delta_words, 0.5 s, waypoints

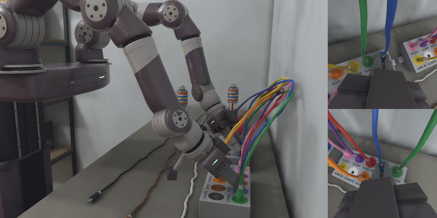R 172 305 645, 70 69 16, 23 -1 -97, 13. L 241 306 891, 48 75 -46, -70 0 -71, 12. Base. Camera 1257, 0 20 98, 100 0 0

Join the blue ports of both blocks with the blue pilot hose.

R left 3 down 12 away 2 tipleft 2 close 13 L left 3 down 11 tipaway 1 tipleft 1 close 12 B500500500
